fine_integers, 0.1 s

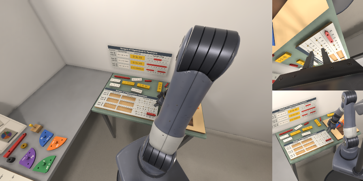R 325 -184 99, 35 21 -91, -52 85 0, 27. Base. Camera 10 120 719, 59 -28 -76, -42 -91 0
32484,-18407,9884,-7363,26257,1523,2716,0,0,0

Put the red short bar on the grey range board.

35911,-22660,9826,-2807,26942,503,2716,-5,-6,0
